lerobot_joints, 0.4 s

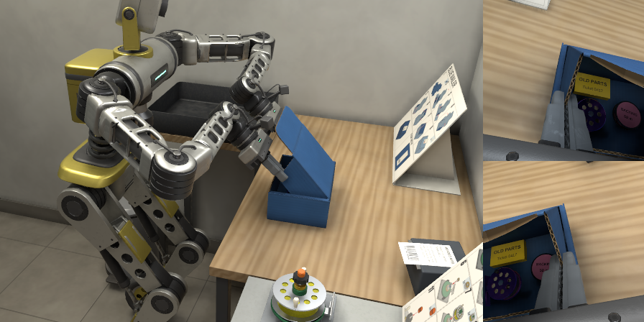R joints 75 37 -86 127 30 -91 88, 471 -98 132, 74 0 -67, -1 -100 0, 2. L joints 88 36 -100 126 35 -86 96, 470 96 131, 74 1 -67, 0 -100 -1, 2. Torso joints 332. Base. Camera 625 -1218 775, -20 86 -47, 97 24 3
{"right_j1.pos": 75.3, "right_j2.pos": 37.0, "right_j3.pos": -86.5, "right_j4.pos": 126.6, "right_j5.pos": 29.5, "right_j6.pos": -91.0, "right_j7.pos": 87.6, "right_grip.pos": 2, "left_j1.pos": 88.3, "left_j2.pos": 35.7, "left_j3.pos": -99.9, "left_j4.pos": 126.2, "left_j5.pos": 34.6, "left_j6.pos": -85.8, "left_j7.pos": 96.3, "left_grip.pos": 2, "t1.pos": 331.7, "forward.pos": 0.0, "left.pos": 0.0, "turn_left.pos": 0.0}

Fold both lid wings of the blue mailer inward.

{"right_j1.pos": 70.1, "right_j2.pos": 37.5, "right_j3.pos": -94.1, "right_j4.pos": 129.5, "right_j5.pos": 9.6, "right_j6.pos": -91.3, "right_j7.pos": 92.8, "right_grip.pos": 14, "left_j1.pos": 82.8, "left_j2.pos": 34.8, "left_j3.pos": -107.0, "left_j4.pos": 129.2, "left_j5.pos": 14.7, "left_j6.pos": -89.5, "left_j7.pos": 103.2, "left_grip.pos": 20, "t1.pos": 331.8, "forward.pos": -0.1, "left.pos": 0.0, "turn_left.pos": 0.0}
